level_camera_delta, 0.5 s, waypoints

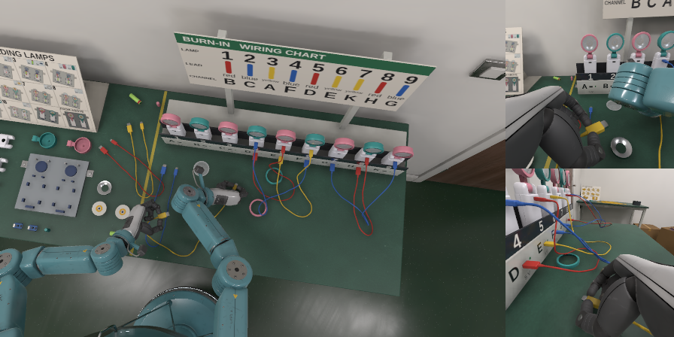R -47 1339 274, 25 81 53, 91 0 -42, 1, tips 18 34 106, 19 57 108, 6 44 67. L -272 1236 157, 60 79 13, 21 0 -98, 4, tips 18 -32 106, 18 -60 108, 7 -44 65. Base. Camera 1357, 1 97 24, 100 -1 0

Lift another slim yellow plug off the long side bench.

R501486500500500500499t500501500i500498500m500500501 L500500500500500500497t500499499i501503498m500500500 B500500500
